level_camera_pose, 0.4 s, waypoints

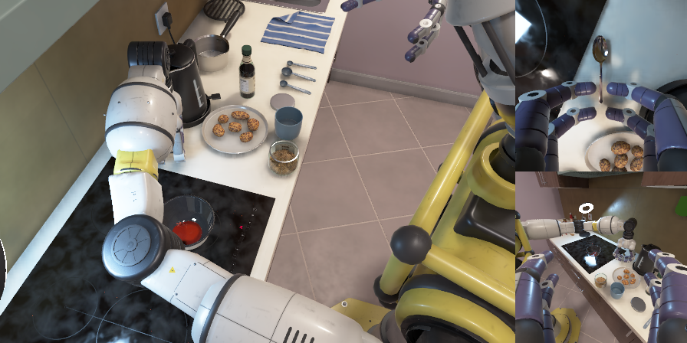R 297 516 861, -82 29 -49, -52 -3 85, 202, tips 29 -117 235, 29 116 235, -29 116 235, -29 -116 235. L -258 914 783, -1 100 1, -16 -1 99, 19, tips 29 22 210, 29 -22 211, -29 -22 211, -29 22 211. Camera 919, 1 79 61, 100 -1 0
R574629465418529451448497585202t500500500i500500500m500500500r500500500 L435728446499600501484499599019t500500500i500500500m500500500r500500500

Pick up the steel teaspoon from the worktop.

L441728447500600500482500598019i500499500r500501500
